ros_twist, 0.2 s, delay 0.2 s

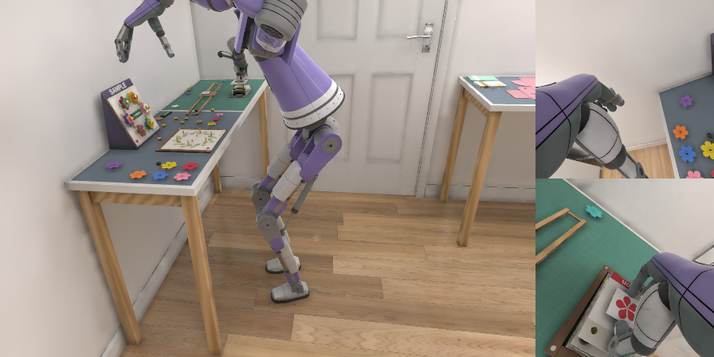R 118 -588 865, 1 -1 -100, -28 -96 0, 22, tips 17 21 106, 17 72 107, 6 44 62, -10 43 56. L 399 325 1180, 0 0 -100, -100 0 0, 96, tips 15 12 123, 21 -106 124, 4 -106 125, -13 -107 122. Base. Camera 214 1371 1346, -9 -87 -48, -99 13 -5

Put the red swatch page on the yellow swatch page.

right_twist: {linear: {x: -0.004, y: -0.002, z: -0.009}, angular: {x: 0.00, y: 0.00, z: 0.00}}
right_gripper: {position: 0.007}
right_thumb: {thumb_x: 0.000, thumb_y: 0.000, thumb_z: 0.000}
right_index: {index_x: 0.000, index_y: 0.000, index_z: 0.000}
right_middle: {middle_x: 0.000, middle_y: 0.000, middle_z: 0.000}
right_ring: {ring_x: 0.000, ring_y: 0.000, ring_z: 0.000}
left_twist: {linear: {x: 0.000, y: 0.000, z: 0.000}, angular: {x: 0.00, y: 0.00, z: 0.00}}
left_gripper: {position: 0.096}
left_thumb: {thumb_x: 0.000, thumb_y: 0.000, thumb_z: 0.000}
left_index: {index_x: 0.000, index_y: 0.000, index_z: 0.000}
left_middle: {middle_x: 0.000, middle_y: 0.000, middle_z: 0.000}
left_ring: {ring_x: 0.000, ring_y: 0.000, ring_z: 0.000}
cmd_vel: {linear: {x: 0.000, y: 0.000}, angular: {z: 0.00}}
